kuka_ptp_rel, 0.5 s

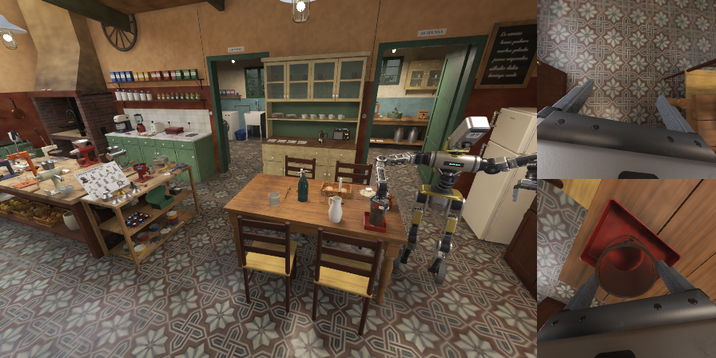R joints 83 61 -103 77 -89 71 -133, 476 -418 125, 0 0 -100, -51 -86 0, 99. L joints -15 119 25 118 97 -59 43, 457 319 398, 53 0 -85, -1 -100 0, 110. Torso joints 459. Base. Camera 2131 -354 1084, -77 -48 -41, -52 86 -3

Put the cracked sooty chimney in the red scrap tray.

R: PTP_REL {A1 -2.27, A2 -1.19, A3 -0.23, A4 -1.98, A5 0.09, A6 -2.26, A7 -0.69}
R: GRIP(91.4)
L: PTP_REL {A1 -0.06, A2 0.06, A3 0.03, A4 -0.03, A5 0.02, A6 0.02, A7 0.01}
